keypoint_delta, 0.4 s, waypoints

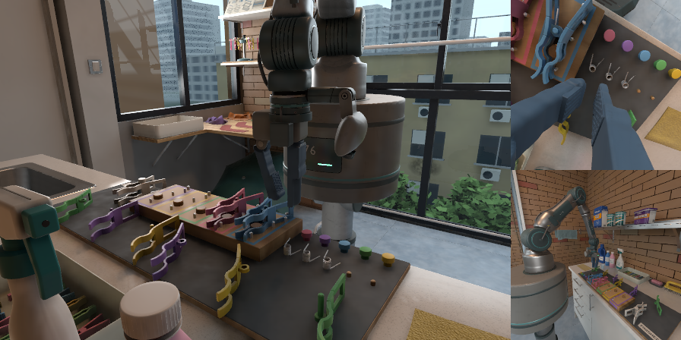R 54 216 556, 0 100 0, 89 0 -47, 15. Base. Camera 347, -1 28 96, 100 3 0

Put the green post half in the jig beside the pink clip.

R562545367502500501499500496 B500500500
